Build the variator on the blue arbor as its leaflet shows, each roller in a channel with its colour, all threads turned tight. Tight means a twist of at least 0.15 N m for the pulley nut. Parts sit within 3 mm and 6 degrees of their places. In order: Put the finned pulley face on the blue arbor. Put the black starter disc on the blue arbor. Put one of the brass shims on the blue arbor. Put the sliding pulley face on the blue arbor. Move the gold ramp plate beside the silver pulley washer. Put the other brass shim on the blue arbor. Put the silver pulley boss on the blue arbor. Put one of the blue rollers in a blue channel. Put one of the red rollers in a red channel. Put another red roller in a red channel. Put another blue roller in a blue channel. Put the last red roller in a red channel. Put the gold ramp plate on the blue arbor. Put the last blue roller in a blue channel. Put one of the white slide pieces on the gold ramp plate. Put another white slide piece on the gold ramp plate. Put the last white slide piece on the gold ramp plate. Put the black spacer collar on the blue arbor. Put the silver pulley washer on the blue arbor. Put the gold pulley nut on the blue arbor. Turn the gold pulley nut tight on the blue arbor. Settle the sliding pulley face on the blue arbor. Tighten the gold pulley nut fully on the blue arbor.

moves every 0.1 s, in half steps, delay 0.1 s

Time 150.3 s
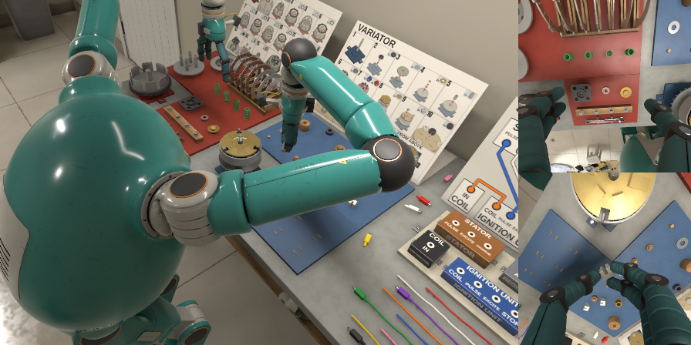C545 R516666438500600500509500600009t500487645i512515647m488510645e551618371 L468656508499600500552501415110t500564645i512437647m488437647e398606530

R378474504499478502500e473466571
R382480504499478502500e468468574
R391488503499478502500
R417506501499476502500
R455526501500476500500 L502498501
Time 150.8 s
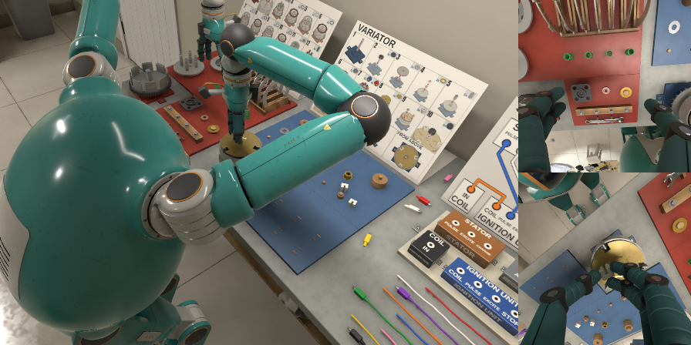C545 R485661439500600499488501599009t500487645i512515647m488510645e543610391 L468656508499600500552501415110t500564645i512437647m488437647e398607530

R485530501500482500500
R497516501
R500504500
R500500500501500503500
R500500500
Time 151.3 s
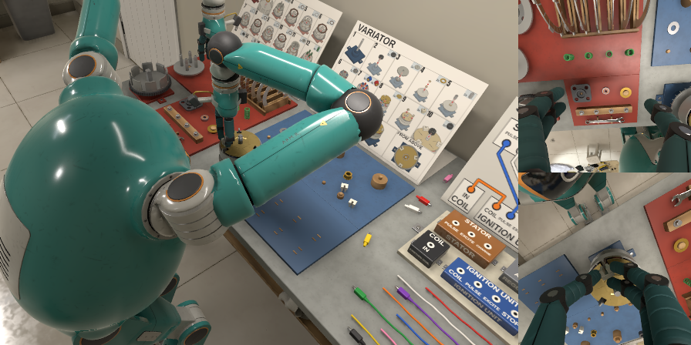C545 R481665439500600499478501597009t500487645i512515647m488510645e542612396 L469656508500600500552501415110t500564645i512437647m488437647e398606530

R500500500500500500500
R501502498502500501500
R501506496505502504500
R503510497507504505500
R503510499506502502500
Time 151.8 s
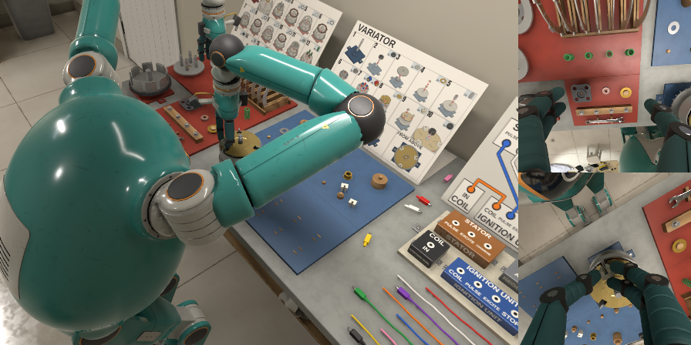C545 R481666439498600502478498598009t500487645i512515647m488510645e543614395 L468656509500600500552501415110t500564645i512437647m488437647e398606530

R500510500504500501500
R500512500
R500512500
R500510500
R501508498500494500500
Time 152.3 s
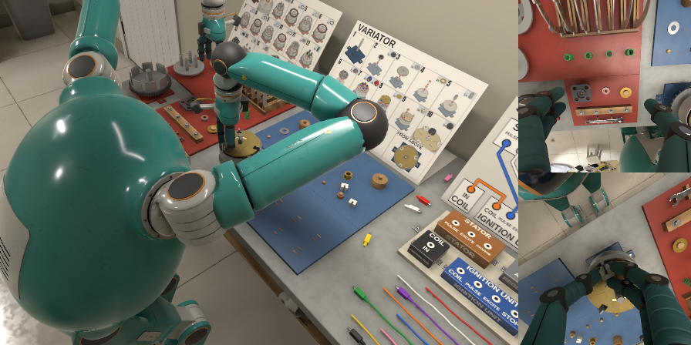C545 R482669438497600504479495598009t500487645i512515647m488510645e544616393 L469656508500600500552501415110t500564645i512437647m488437647e398606530

R504504495500482500500
R506502494500480500500
hold
hold
hold
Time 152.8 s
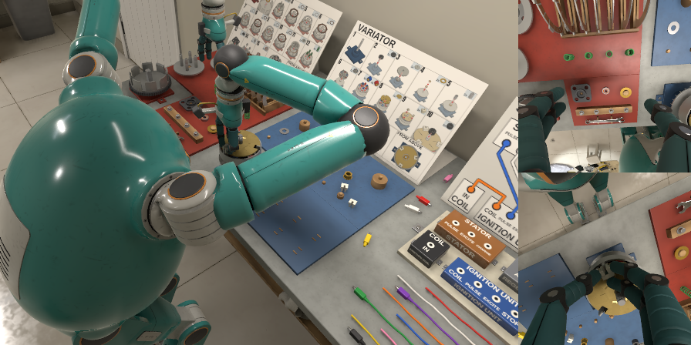C545 R482670438496600504469495595009t500487645i512515647m488510645e545618393 L469656508500600500552501415110t500564645i512437647m488437647e398606530

Rt500502499i500495498
R500500500500498500500t500499500i500499500
Rt500498500i500501500m500502500e499492497
R500496500500500500500t500497500i500503500m500503500
R500478500500504500500t500496500i500504500m500505500
R507462498500510500500i500504500
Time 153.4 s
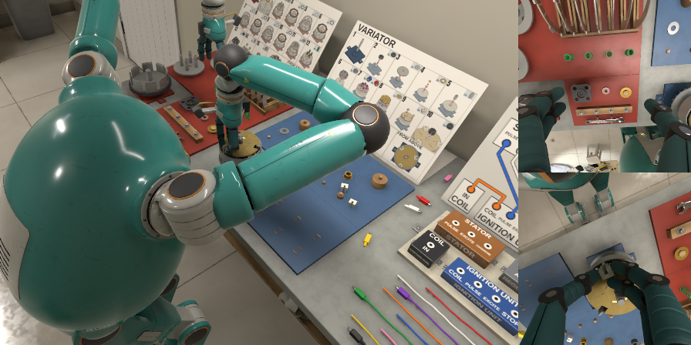C545 R482670438496600504468495595012t500485645i512517647m488511645e545616392 L469656509500600500552501415110t500564645i512437647m488437647e398606530

R539458497500532500500t500497500i500502500m500505501
R576470494497554501500t500497500m500504501
R604492492497564501500m500504501
R620512489497566501500m500503501e522510412
R625520488496564499500e519512415
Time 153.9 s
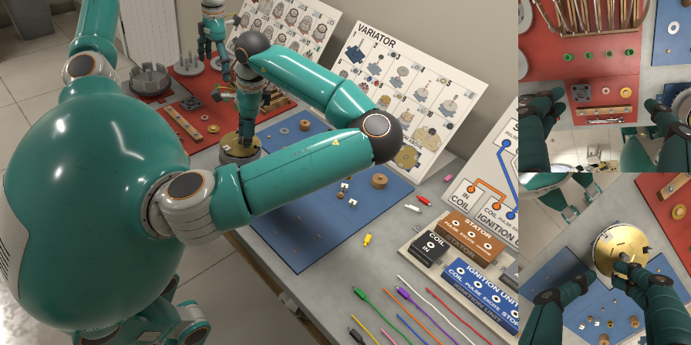C545 R497662436497600504503496600022t500480645i512520647m488517645e548614380 L468656508500600500552501415110t500564645i512437647m488437647e398606530

R624522490496564499500e513514426
R623528492498564499500
R622538489498566499500
R615546491498566499500
R607560490496564499500
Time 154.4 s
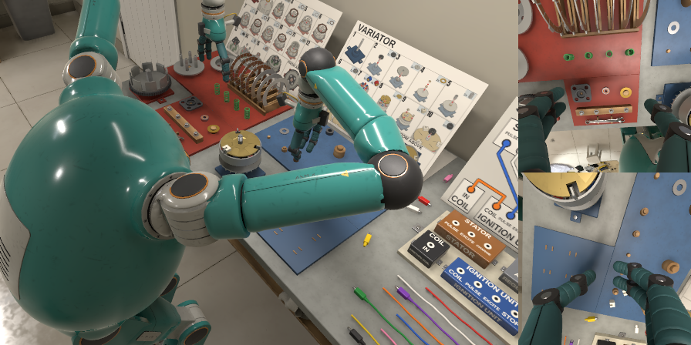C545 R530669433499600502560499580023t500479645i512520647m488519646e552619361 L469656508500600500552501415110t500564645i512437647m488437647e398607530

R596568493496564499500
R585568493498564499500e503520491
R563556494498564499500e503516499
R543538498499560497500
R522522499499538497500
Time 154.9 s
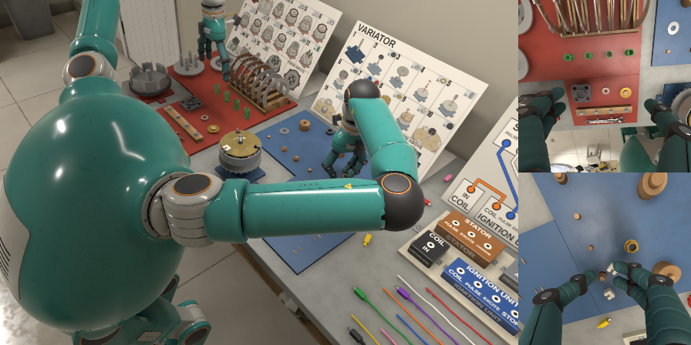C545 R554686431499600500595501531023t500479645i512520647m488519646e553625356 L469656508500600500552501415110t500564645i512437647m488437647e398606530

hold
hold
R499500502500500500500
hold
R500500500
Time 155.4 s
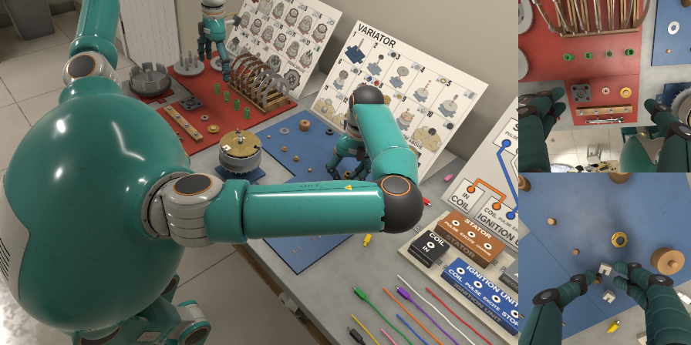C545 R557689430500600499599500515023t500479645i512520647m488519646e553627357 L468656508500600500552501415110t500564645i512437647m488437647e398606530

hold
R498508499
R497516501
R498520499
R500520500
R500516500
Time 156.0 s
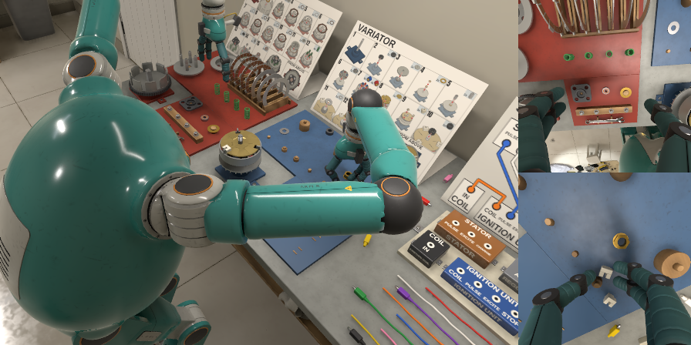C545 R557691431500600499599500515023t500479645i512520647m488519646e553628357 L469656508500600500552501415110t500564645i512437647m488437647e398606530

R500510500
hold
R500502500
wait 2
Rt500504500i500494499m500497500
Rm500496500
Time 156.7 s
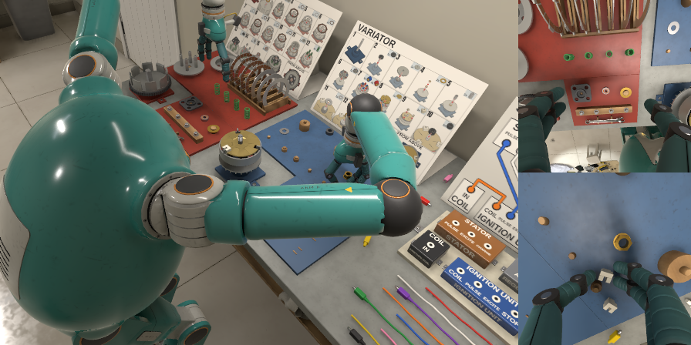C545 R557694430500600499599500515023t500479645i512520647m488519646e553629357 L469656508500600500552501415110t500564645i512437647m488437647e398606530

Rt500504500i500494499
Rt500504500i500495500m500496500
Rt500504500i500496500m500496500
Rt500502500m500496500
Rt500502499i500499499m500499499
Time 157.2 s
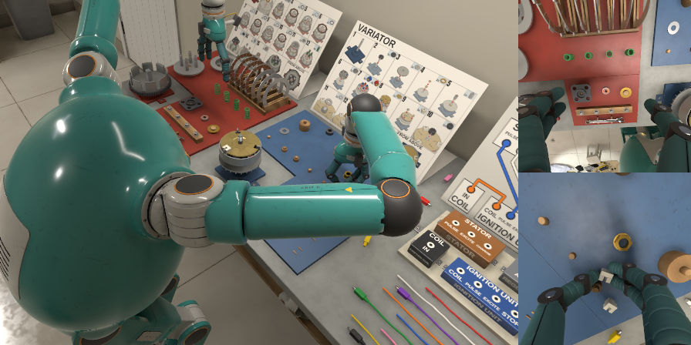C545 R557694430500600499599500515012t500485645i512512647m488515647e553629357 L469656508500600500552501415110t500564645i512437647m488437647e398606530

Rt500505497i500498498m500496498
R499500502
R499498502t500505498i500497499m500494498
R500492500500498500500t500504499
R498476499500490500500
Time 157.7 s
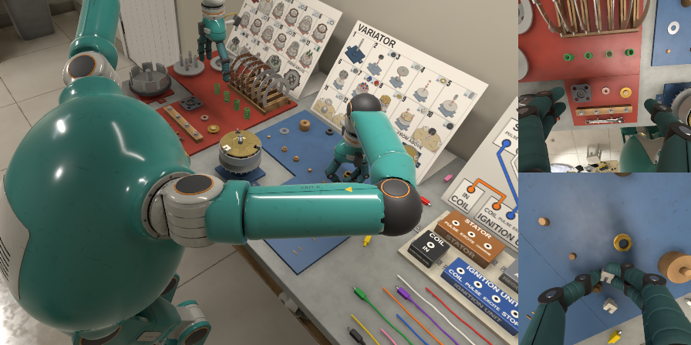C545 R557694431500600499599500515009t500486644i512509645m488515646e553629357 L469656508500600500552501415110t500564645i512437647m488437647e398606530

R492458499500480500500
R469438504500462500500
R444422510500446500500
R419418514500438500500e495458521
R403422517500438500500
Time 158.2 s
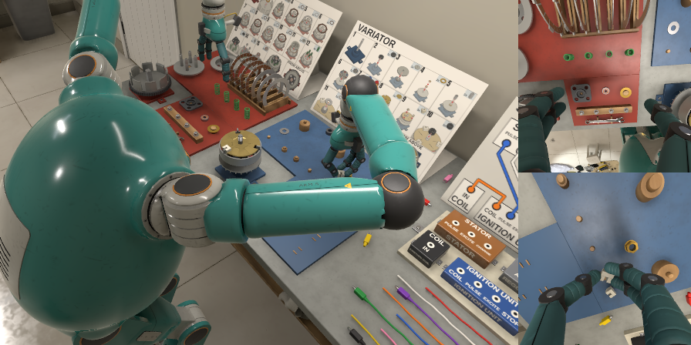C545 R550681432500600499591500541008t500487645i512508645m488515646e553624358 L469656508500600500552501415110t500564645i512437647m488437647e398606530

R392434520500438500500
R383450521499438502500
R378460521499438502500
R376468521497438501500
R381478520500438500500e480478576
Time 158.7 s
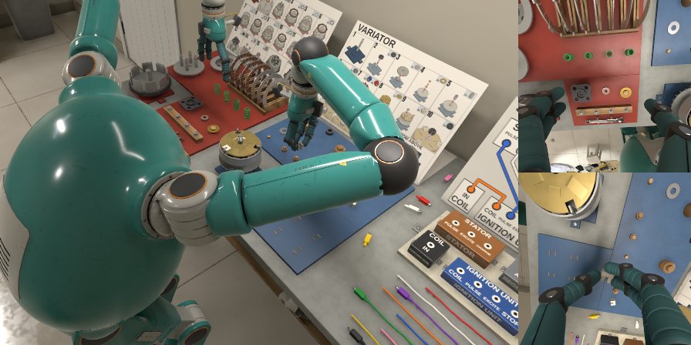C545 R521664437501600500553500585008t500487645i512508645m488515646e550616370 L469656508499600500552501415110t500564645i512437647m488437647e398606530

R396490519500438500500e480484569
R432512513499440502500
R468532506499444502500
R493526502499464502500
R500510500
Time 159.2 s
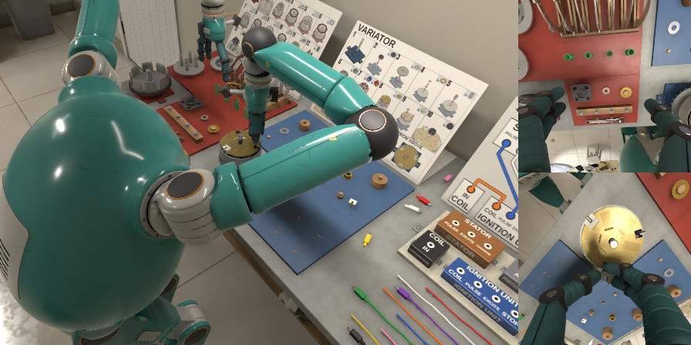C545 R499664441501600499499501600008t500487645i512508645m488515646e547615386 L468656509499600500552501415110t500564645i512437647m488437647e398606530

hold
hold
R500502500502500501500
R501504498504498499500
R501508498505496498500
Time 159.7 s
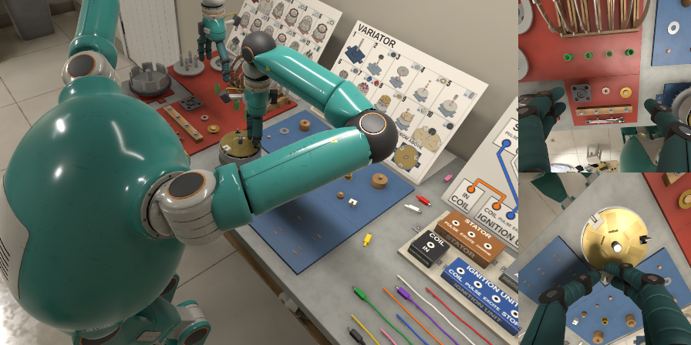C545 R499666441500600500493500600008t500487645i512508645m488515646e547616386 L468656508500600500552501415110t500564645i512437647m488437647e398606530

R501508498506496496500
R501510498
R500510500503500499500
R500510500
R500510500
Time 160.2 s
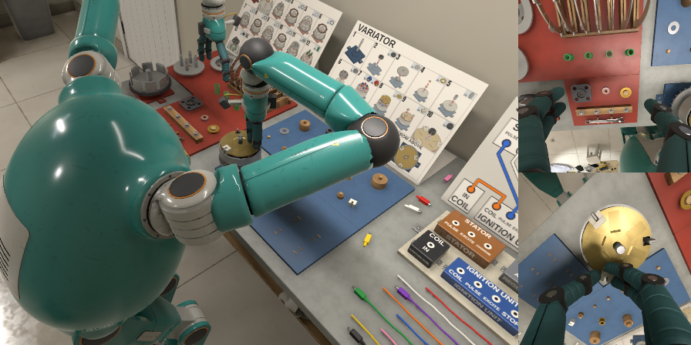C545 R499668441503600504491497600008t500487645i512508645m488515646e548618385 L468656508500600500552501415110t500564645i512437647m488437647e398606530

R500510500t500503499m500493497
hold
hold
hold
Rt500502499m500497499
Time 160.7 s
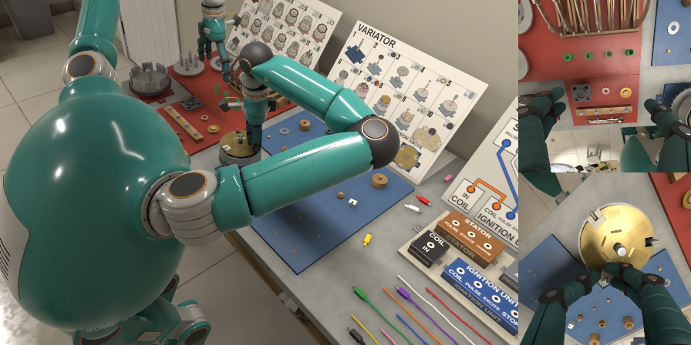C545 R499670441503600504491497600008t500486645i512508645m488514646e548619385 L469656508500600500552501415110t500564645i512437647m488437647e398606530

R500500500500498500500t500501500m500500501
Rt500499500i500502500m500502500
R500498500500500500500t500497500i500503500m500503500
R500480500t500496500i500505500m500504499
R505464498500506500500
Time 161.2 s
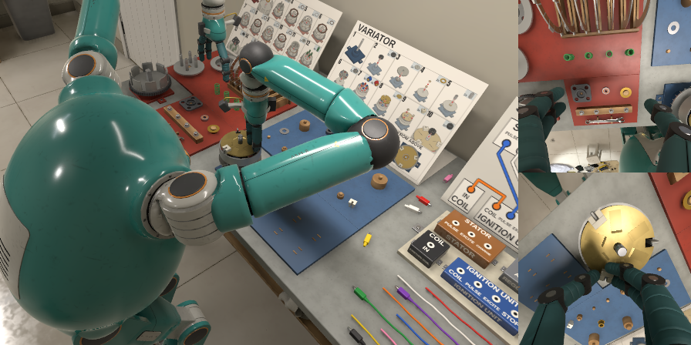C545 R499670441502600504490497599011t500485645i512509645m488517646e548619385 L469656508500600500552501415110t500564645i512437647m488437647e398606530

R532460488499530502500t500497500i500506501m500501500e501472466 Le500502500
R563468477499556502500i500506501e509476437
R587488469499568502500i500506502m500500501e515494420
R600508462499570502500t500499500e514508416
R607522461499570502500e510512415
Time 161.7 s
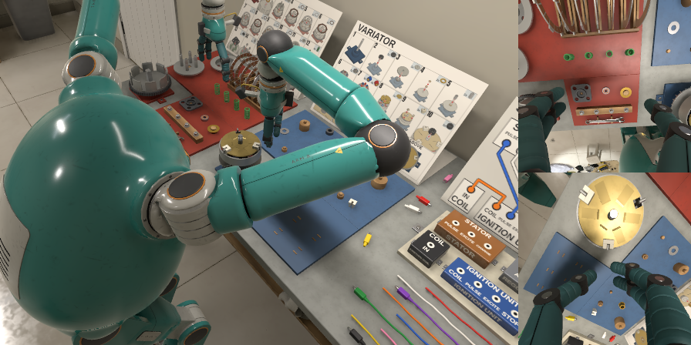C545 R510662437503600503525497597020t500481645i512517646m488519646e549614374 L468656508500600500552501415110t500564645i512437647m488437647e398606530

R607524461499570502500
R605532460499570502500i500501500
R602538461500568500500
R597550466498568499500
R588560467499570502500
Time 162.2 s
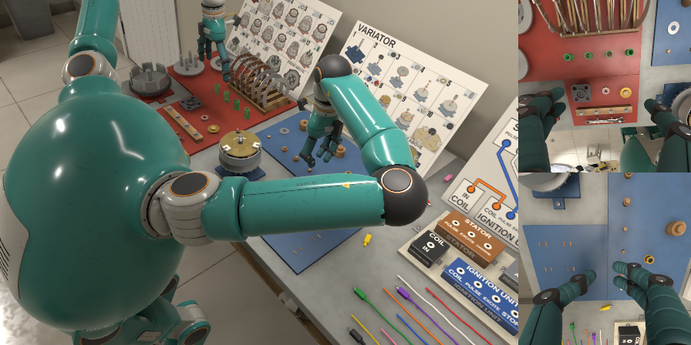C545 R538670426502600501579498561022t500480645i512519647m488519647e551619352 L469656508500600500552501415110t500564645i512437647m488437647e398606530

R578566470499570502500
R568564475500568500500
R551554482500568500500e500512487
R536538487500564500500
R519518494500540500500
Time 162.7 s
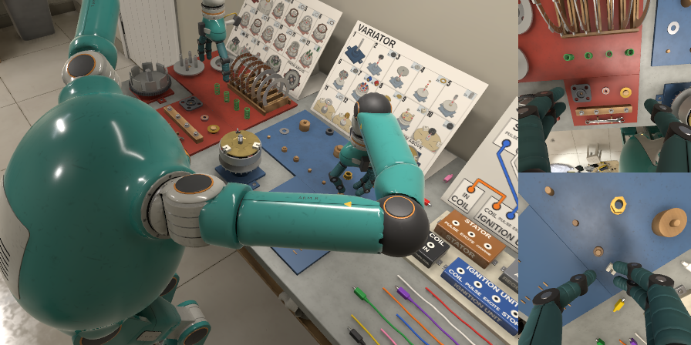C545 R558686418500600499600500501023t500480645i512519647m488519647e551625344 L469656508500600500552501415110t500564645i512437647m488437647e398606530

hold
R500500500500502500500
hold
hold
R497508501
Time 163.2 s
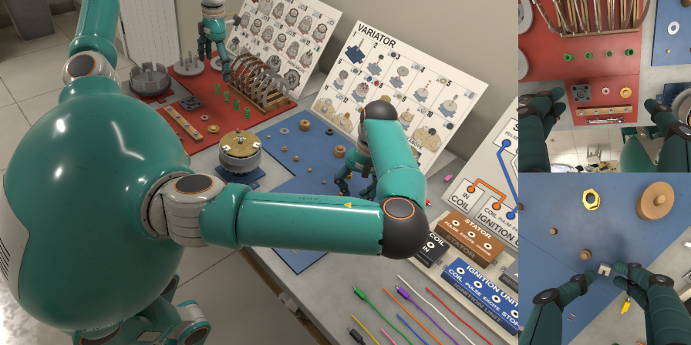C545 R560689417500600499598500482023t500480645i512519647m488519647e551625344 L469656508500600500552501415110t500564645i512437647m488437647e398606530

R496516501
R498520499
R500520500
R500516500
R500510500
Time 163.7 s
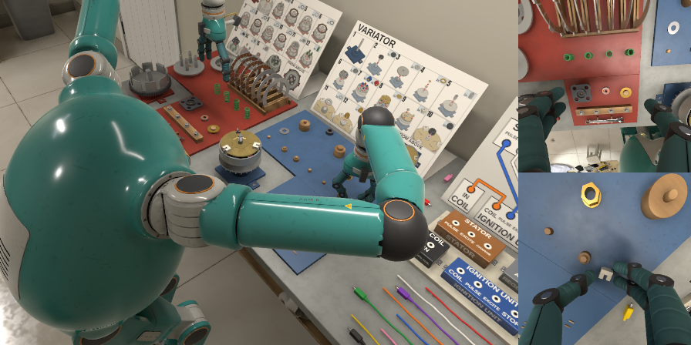C545 R560693417500600499598500483023t500480645i512519647m488519647e551627344 L469656508500600500552501415110t500564645i512437647m488437647e398606530

R500506500
hold
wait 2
Rt500504501i500495500m500495500
hold
Rt500504500i500495500m500494500
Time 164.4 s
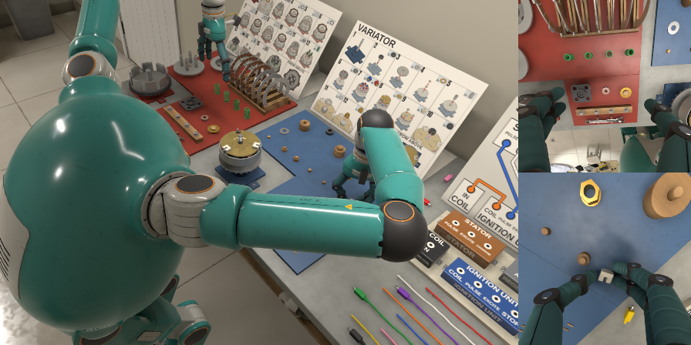C545 R560694417500600499599500483019t500481646i512518647m488518647e551627344 L469656508500600500552501415110t500564645i512437647m488437647e398606530

Rt500506500i500495500m500494500
Rt500503499i500499499m500498499
Rt500505498i500497499m500496498
Rt500506497i500497498m500495497
hold
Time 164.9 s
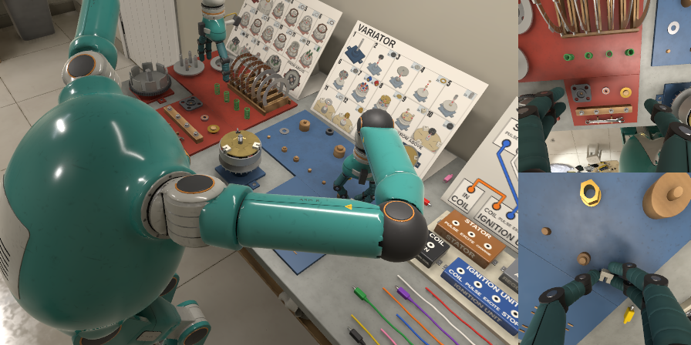C545 R560694417500600499599500483011t500486645i512512646m488515647e551627344 L469656508500600500552501415110t500564645i512437647m488437647e398606530

R500498500i500497499m500493498
R500496500
R499486502501506498500
R497470501500518500500
R482452509500536500500
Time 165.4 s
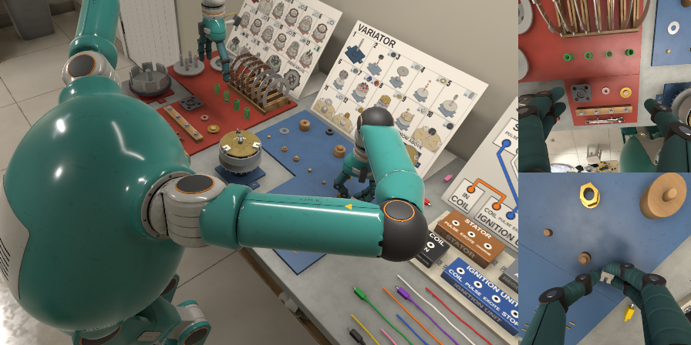C545 R560692417500600499598500479009t500486645i512509645m488515647e551627344 L469656508500600500552501415110t500564645i512437647m488437647e398606530

R459438522500556500500
R435432535498570499500e499466534 Le500500500
R420432542498576499500e499460546
R410436547500578500500
R405446550500578500500
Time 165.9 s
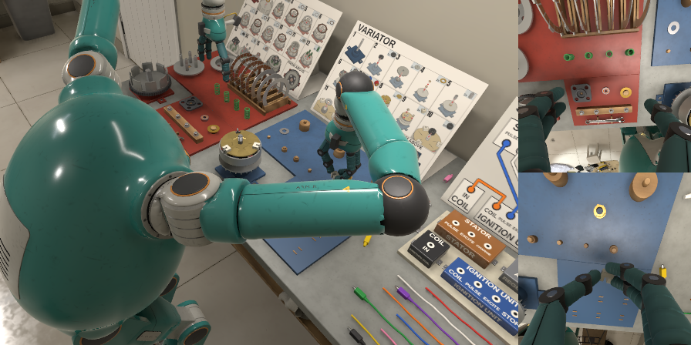C545 R545675425501600499571499429009t500486645i512509645m488515647e551619350 L468656509500600500552501415110t500564645i512437647m488437647e398606530

R401458553499578502500
R397468553499576502500
R394474555500576500500e481462585
R394478556500578500500e474458586
R394480555502578501500e466458588
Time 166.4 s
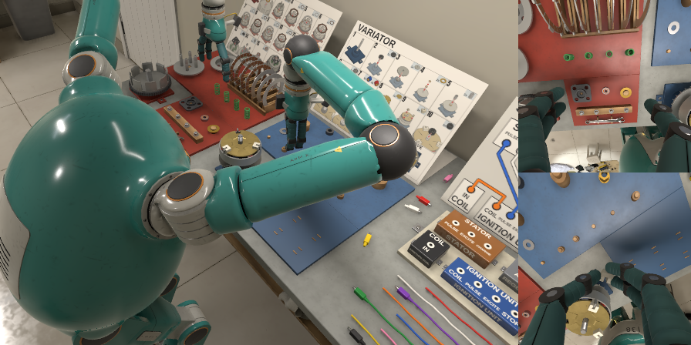C545 R518665440501600498507498400009t500486645i512509645m488515647e549610371 L469656508499600500552501415110t500564645i512437647m488437647e398606530

R396480557502578501500
R399486554500578500500
R405492550500578500500
R428508537502578501500
R461528520502576501500t500504499m500492497
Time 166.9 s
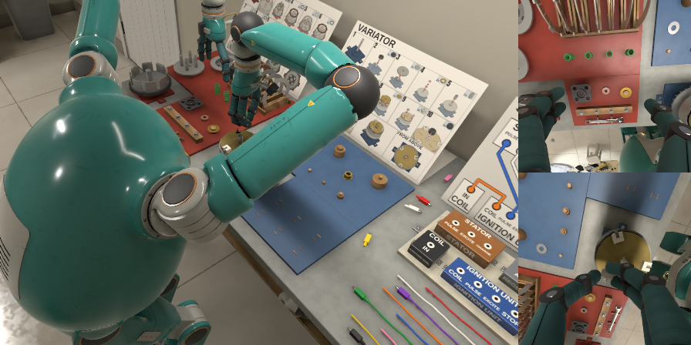C545 R491662454501600498440499420009t500486645i512509645m488515647e537600394 L468656509499600500552501415110t500564645i512437647m488437647e398606530

R487532506502560501500
hold
R500504500499508502500
hold
R500500500500500500500
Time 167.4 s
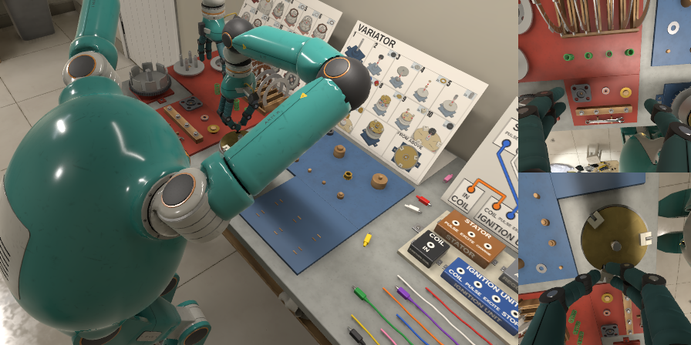C545 R488666456500600498416500446009t500486645i512509645m488514647e534598399 L469656508500600500552501415110t500564645i512437647m488437647e398606530

hold
R502500501500498500500
R502504501497498501500
R503508499495498502500e495500507
R501510498495500502500
R500508500
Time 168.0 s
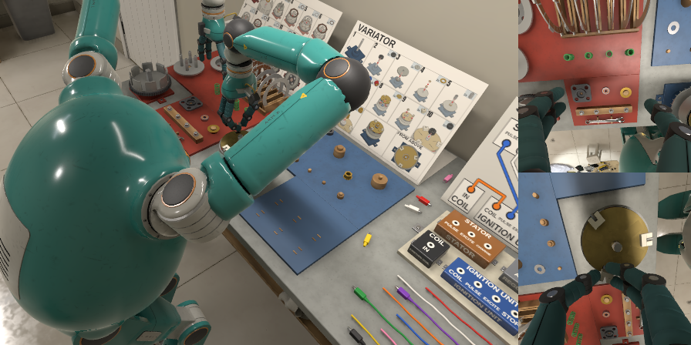C545 R488667456500600496417498445009t500486645i512509645m488514647e534599399 L469656508500600500552501415110t500564645i512437647m488437647e398606530

R502510501498500499500
R502510501
R500510500
R500506500
hold
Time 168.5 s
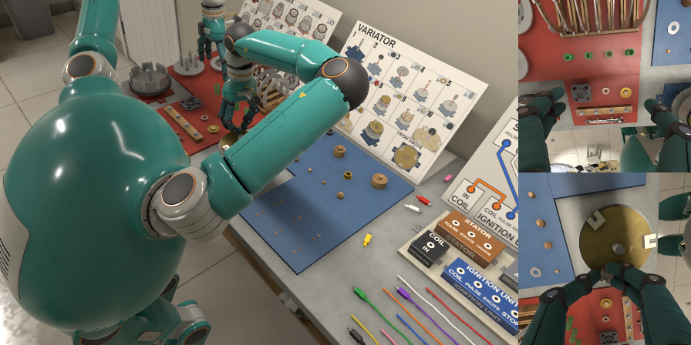C545 R488670456500600495417497445009t500486645i512509645m488514647e533600400 L468656508500600500552501415110t500564645i512437647m488437647e398606530

hold
Rt500502499m500496498
R500500500500498500500t500499500m500499500
Rt500498500i500502500m500502500
R500498500t500497500i500503500m500503500
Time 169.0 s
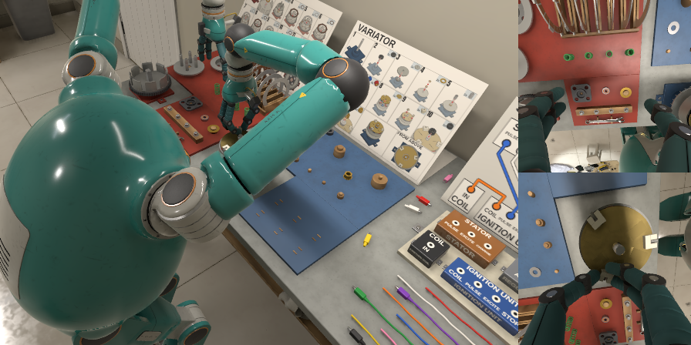C545 R488670456500600495417497444010t500485645i512509645m488515647e534600400 L469656508500600500552501415110t500564645i512437647m488437647e398606530

R500480500t500496500i500505500m500504500
R506460502500496500500t500493500i500509501m500507500
R534458518502482501500t500493500i500510501
R569472534502468501500i500508502
R596496548502462501500i500505501
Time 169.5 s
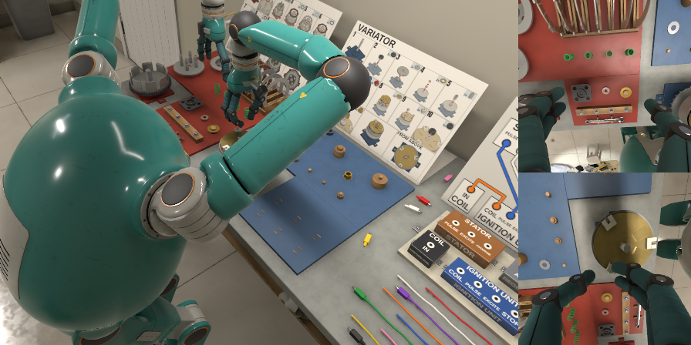C545 R493663458500600496423497437026t500477645i512519645m488522647e534598399 L468656508500600500552501415110t500564645i512437647m488437647e398606530

R608514554502460501500i500503501
R612522556502460501500
R612526556503460499500
R610532555503460499500
R608540554503460499500
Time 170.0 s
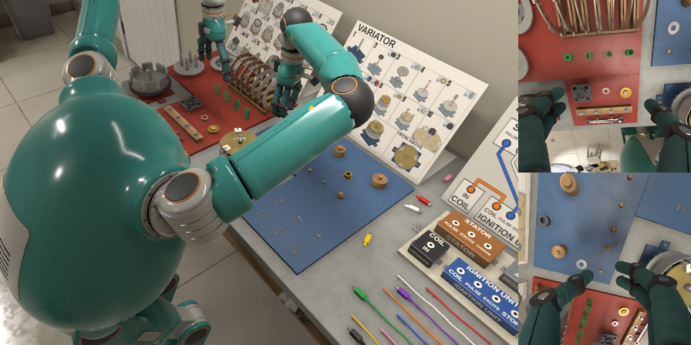C545 R522667472499600497451497413030t500476645i512522647m488523647e538609401 L469656508500600500552501415110t500564645i512437647m488437647e398606530

R603552552503460499500
R595564550503460497500
R584572544503460497500
R574572538503460499500
R555560530503460499500
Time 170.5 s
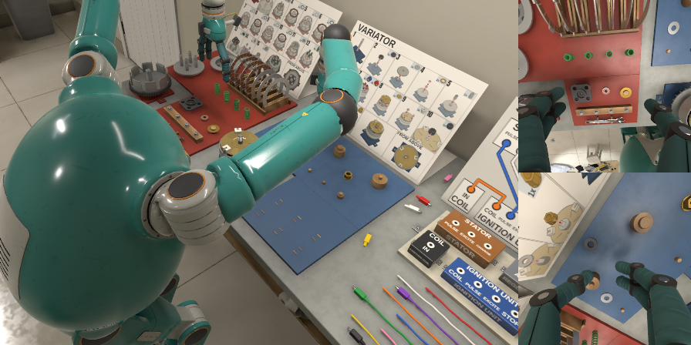C545 R548683485500600498486498401030t500476645i512522647m488523647e535623411 L469656508500600500552501415110t500564645i512437647m488437647e398606530

R539542522504464499500
R519520513503476499500
R507508505
hold
hold
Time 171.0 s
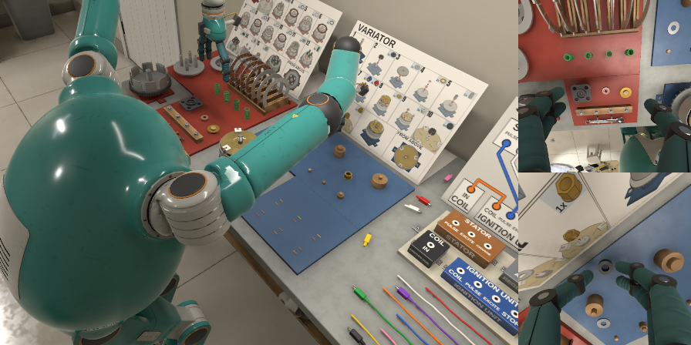C545 R555690488500600499507499400030t500476645i512522647m488523647e530631419 L469656508500600500552501415110t500564645i512437647m488437647e398606530

R499508502
R499516502501502498500
R500520500
R500520500
R500516500
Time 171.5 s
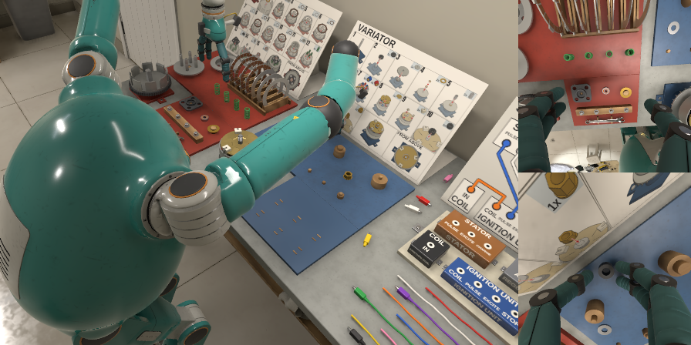C545 R555693488501600499506499400030t500476645i512522647m488523647e531632419 L469656508500600500552501415110t500564645i512437647m488437647e398606530

R500512500
hold
hold
Rt500504500i500496500m500496500
Rt500505500i500495500m500495500
Ri500495500m500495500
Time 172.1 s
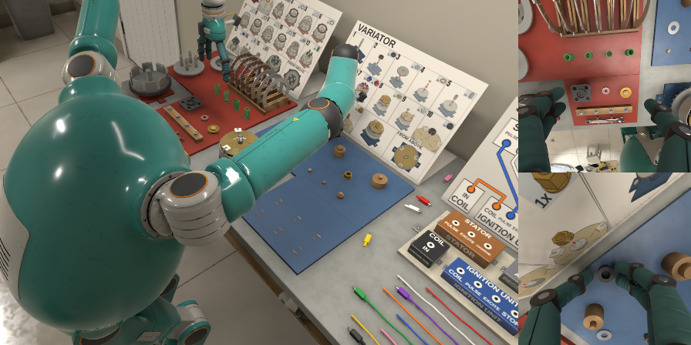C545 R555695488501600499506499400027t500478645i512521647m488522647e531634419 L468656508500600500552501415110t500564645i512437647m488437647e398606530

R500502500t500505500i500495500m500495500
Rt500505500i500495500m500495500
Rt500505500i500495500m500495500
Rt500499500i500499500m500495500
R500502500t500503499i500497499m500498499
